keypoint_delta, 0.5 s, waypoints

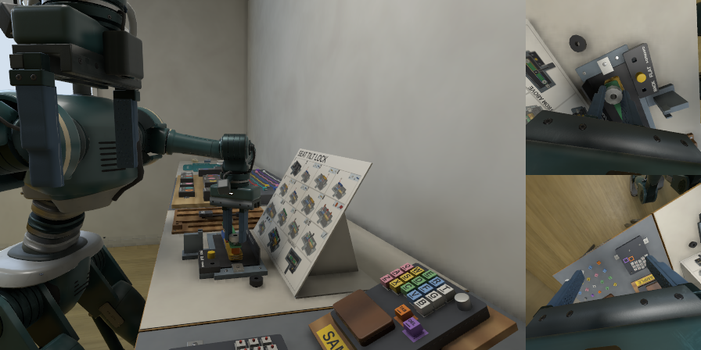R -157 35 304, 0 100 0, 9 0 100, 110. L -62 255 741, 0 100 -1, -91 0 42, 27. Base. Camera 332, 0 15 99, 100 -1 0

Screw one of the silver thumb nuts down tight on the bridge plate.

R500500500 L499500500541500499462500499 B500500500
